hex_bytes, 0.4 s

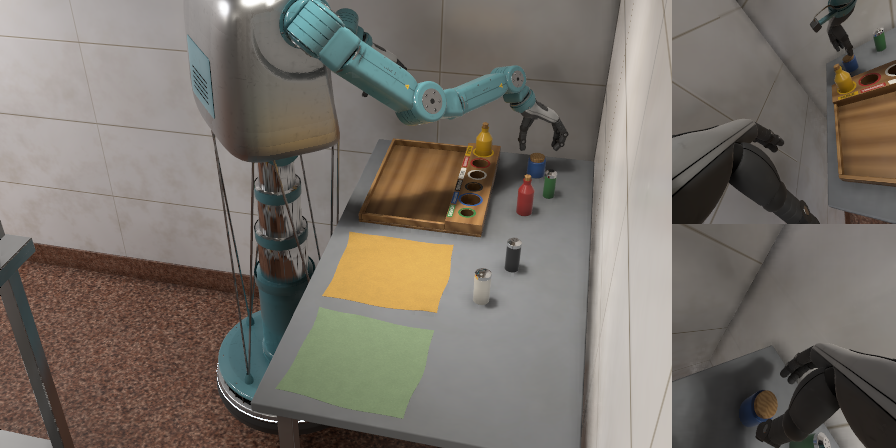R 490 1058 1874, 0 100 0, 100 0 7, 68, tips 15 5 124, 21 88 126, 4 88 125. L 100 980 2075, 1 100 1, -91 1 -42, 96, tips 15 12 123, 21 -106 124, 4 -106 125. Base. Camera 1147, -2 57 82, 100 3 0

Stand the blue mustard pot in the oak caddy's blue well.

8008029B080080080049C800800800800800800800800800800800800800800800000800800800800800800800800800800800800
